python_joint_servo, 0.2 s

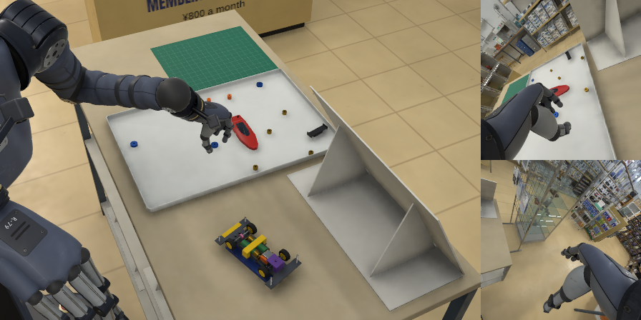R joints 112 52 -75 118 84 -97 64, 473 -189 468, 0 0 -100, 100 0 0, 96, tips 15 -12 123, 21 106 124, 4 106 125, -13 107 122, -28 104 102. L joints -25 31 20 131 2 -98 70, 314 467 85, 0 0 -100, -33 -94 0, 21, tips 15 -22 124, 15 -72 125, 6 -43 74, -10 -40 66, -21 -39 60. Torso joints 734. Base. Camera 789 -418 1010, -30 65 -70, 91 42 0
right.servo_j([1.960, 0.908, -1.305, 2.059, 1.462, -1.699, 1.125])
right.gripper.move(0.096)
right.move_thumb(0.015, -0.012, 0.123)
right.move_index(0.021, 0.106, 0.124)
right.move_middle(0.004, 0.106, 0.125)
right.move_ring(-0.013, 0.107, 0.122)
right.move_little(-0.028, 0.104, 0.102)
left.servo_j([-0.445, 0.547, 0.342, 2.292, 0.034, -1.711, 1.216])
left.gripper.move(0.021)
left.move_thumb(0.015, -0.022, 0.124)
left.move_index(0.015, -0.072, 0.125)
left.move_middle(0.006, -0.043, 0.074)
left.move_ring(-0.010, -0.040, 0.066)
left.move_little(-0.021, -0.039, 0.060)
torso.move(0.734)
base.move(0.000, 0.000, 0.000)

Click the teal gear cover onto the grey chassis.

right.servo_j([1.960, 0.907, -1.306, 2.059, 1.461, -1.699, 1.126])
left.servo_j([-0.611, 0.534, 0.521, 2.277, 0.120, -1.576, 1.180])
left.move_thumb(0.015, -0.021, 0.124)
left.move_index(0.014, -0.072, 0.125)
left.move_middle(0.006, -0.043, 0.075)
